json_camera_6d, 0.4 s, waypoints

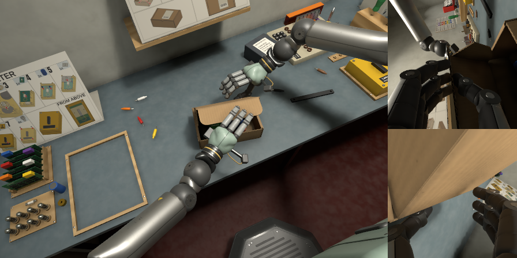R 144 -130 841, -70 59 40, -63 -23 -74, 64, tips 0 -42 145, 23 40 147, 0 40 147, -23 41 147. L 150 -45 696, 60 -73 33, -12 33 94, 0, tips 0 8 145, 23 -12 147, 0 -8 146, -23 -4 145. Base. Camera 763, -11 -51 -85
{"right": {"position": [0.144, -0.130, 0.841], "rotation": [0.345, 0.772, -0.534, -0.627, -0.233, -0.743], "gripper": 0.064, "thumb": [0.000, -0.042, 0.145], "index": [0.023, 0.040, 0.147], "middle": [0.000, 0.040, 0.147], "ring": [-0.023, 0.041, 0.147]}, "left": {"position": [0.150, -0.045, 0.696], "rotation": [0.790, 0.601, -0.118, -0.115, 0.335, 0.935], "gripper": 0.000, "thumb": [0.000, 0.008, 0.145], "index": [0.023, -0.012, 0.147], "middle": [0.000, -0.008, 0.146], "ring": [-0.023, -0.004, 0.145]}, "base": [0.000, 0.000, 0.000]}

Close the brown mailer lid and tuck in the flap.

{"right": {"position": [0.144, -0.129, 0.840], "rotation": [0.343, 0.770, -0.538, -0.628, -0.238, -0.741], "gripper": 0.065, "thumb": [0.000, -0.043, 0.146], "index": [0.023, 0.040, 0.147], "middle": [0.000, 0.041, 0.147], "ring": [-0.023, 0.041, 0.147]}, "left": {"position": [0.151, -0.041, 0.714], "rotation": [0.797, 0.599, 0.074, -0.231, 0.189, 0.954], "gripper": 0.000, "thumb": [0.000, -0.011, 0.134], "index": [0.023, 0.008, 0.138], "middle": [0.000, 0.005, 0.141], "ring": [-0.023, -0.001, 0.144]}, "base": [0.000, 0.000, 0.000]}
